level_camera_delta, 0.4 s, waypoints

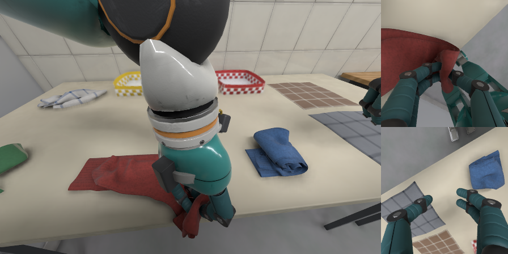R 354 123 175, 1 100 0, -94 1 33, 45, tips 0 -32 146, 12 30 147, -12 30 147. L 14 226 76, 12 99 -11, 74 -17 -65, 4, tips 0 10 144, 12 -11 145, -12 -11 145. Base. Head 0 40. Camera 1050, 0 64 77, 100 0 0

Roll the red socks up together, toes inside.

R500500500500500500501t500500500i500500500m500500500 L490497510479500475496t500489495i500507497m500507497 B500500500 E500500
